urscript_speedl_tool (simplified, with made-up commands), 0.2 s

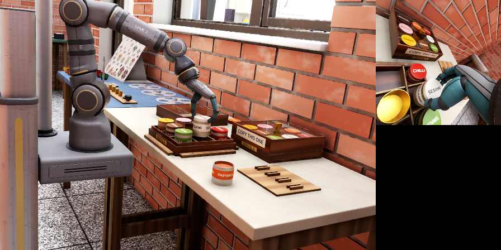R 70 271 1174, 0 100 0, 88 -1 -47, 44, tips 13 9 104, 18 66 105, 3 65 105. Base. Camera 1175, 2 25 97, 100 -9 0

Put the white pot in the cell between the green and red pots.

speedl(in_tool([0.012, 0.003, 0.092, -0.01, 0.04, 0.13]), a=5)
rq_move(163)
set_thumb([0.000, 0.000, 0.000])
set_index([0.000, 0.000, 0.000])
set_middle([0.000, 0.000, 0.000])
set_base([0.000, 0.000, 0.00])
